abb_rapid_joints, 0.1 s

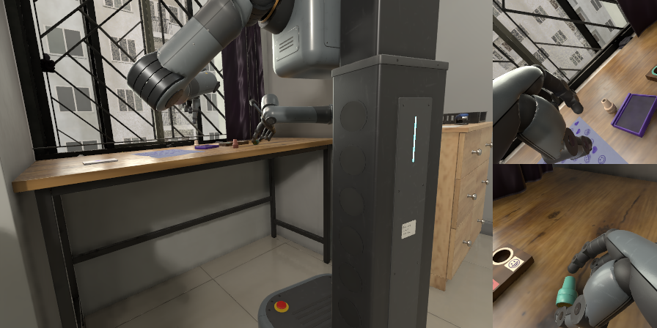R joints 24 23 -56 101 -13 -87 139, 574 -49 783, 49 35 -80, 47 -88 -10, 31, tips 17 14 124, 26 78 125, 6 44 75, -13 40 67. L joints -3 50 -14 130 13 -57 41, 550 267 899, 34 -2 -94, -94 7 -34, 18, tips 17 -22 124, 26 -70 125, 6 -44 75, -13 -40 66. Torso joints 603. Base. Camera -447 493 854, 90 -41 -16, -43 -90 -5
T_ROB_R: MoveAbsJ [23.9,23.5,-56.4,101.1,-12.9,-87.1,139.2], vmax, fine, tool0;
T_ROB_R: g_MoveTo 30.7;
T_ROB_R: Set_thumb [16.9,13.6,123.6];
T_ROB_R: Set_index [26.4,77.9,125.3];
T_ROB_R: Set_middle [5.6,43.6,74.9];
T_ROB_R: Set_ring [-13.1,40.2,66.7];
T_ROB_L: MoveAbsJ [-3.2,49.8,-14.4,130.1,13.3,-56.8,40.9], vmax, fine, tool0;
T_ROB_L: g_MoveTo 18.1;
T_ROB_L: Set_thumb [16.5,-22.4,123.9];
T_ROB_L: Set_index [25.6,-69.9,124.5];
T_ROB_L: Set_middle [5.6,-44.1,74.8];
T_ROB_L: Set_ring [-13.1,-40.2,66.4];
Set_torso [602.7];
Set_base [0.0,0.0,0.0];

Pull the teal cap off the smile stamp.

T_ROB_R: MoveAbsJ [24.0,25.3,-54.7,104.7,-10.1,-86.0,135.0], vmax, fine, tool0;
T_ROB_R: g_MoveTo 28.1;
T_ROB_R: Set_thumb [16.9,15.4,123.6];
T_ROB_R: Set_index [26.4,76.6,125.3];
T_ROB_R: Set_middle [5.6,43.7,74.4];
T_ROB_R: Set_ring [-13.1,40.7,67.1];
T_ROB_L: MoveAbsJ [-3.1,49.8,-14.5,130.1,13.3,-56.9,40.9], vmax, fine, tool0;
T_ROB_L: g_MoveTo 18.5;
T_ROB_L: Set_thumb [16.6,-22.4,123.9];
T_ROB_L: Set_index [25.7,-70.0,124.5];
T_ROB_L: Set_middle [5.6,-44.2,74.4];
T_ROB_L: Set_ring [-13.3,-40.2,66.5];
Set_base [-0.2,0.0,0.0];
